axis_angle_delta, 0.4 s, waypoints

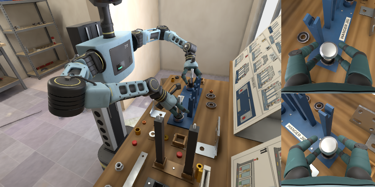R 471 -88 71, 51 44 -73, 65 -76 0, 49, tips 19 -33 131, 19 32 131, -19 26 130, -19 -25 130. L 463 195 72, 24 -64 -73, -94 -35 0, 48, tips 19 33 132, 19 -32 131, -19 -25 130, -19 25 130. Base. Camera 591 -644 543, -43 72 -55, 88 46 -10

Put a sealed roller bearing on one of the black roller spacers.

right position: -0.7 -0.9 1.5; gripper: 5.5; thumb: 0.0 -0.2 0.0; index: 0.0 0.4 0.0; middle: 0.0 1.0 0.1; ring: 0.0 -1.0 0.1
left position: -0.7 1.3 2.5; gripper: 5.5; thumb: 0.0 0.3 0.0; index: 0.0 -0.4 0.0; middle: 0.0 -1.0 0.1; ring: 0.0 1.0 0.1
base: 0.0 -0.1 0.0
